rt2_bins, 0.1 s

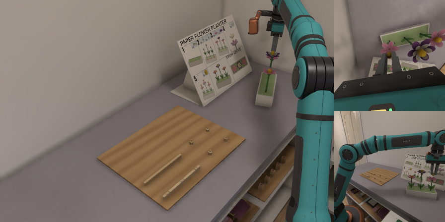R 778 -445 197, 0 1 -100, -70 72 1, 13. Camera -219 568 819, 73 -36 -58, -45 -89 -1

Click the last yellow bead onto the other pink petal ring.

0 128 128 128 128 128 128 255
